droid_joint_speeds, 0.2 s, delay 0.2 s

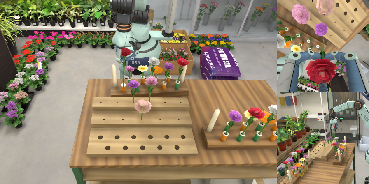R joints 10 18 85 1 71 73, 503 -85 295, 0 -1 -100, 13 -99 1, 10, tips 0 -13 132, 10 7 131, -11 7 131. Torso joints 305. Base. Camera 1262 -60 820, -73 4 -69, 3 100 3

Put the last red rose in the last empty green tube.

[-0.10, -0.19, 0.29, -0.03, -0.11, 0.76, 0.95, 0.000, 0.000, 0.000, 0.000, 0.000, 0.000, 0.000, 0.000, 0.000, 0.000, 0.000, 0.000, 0.00]
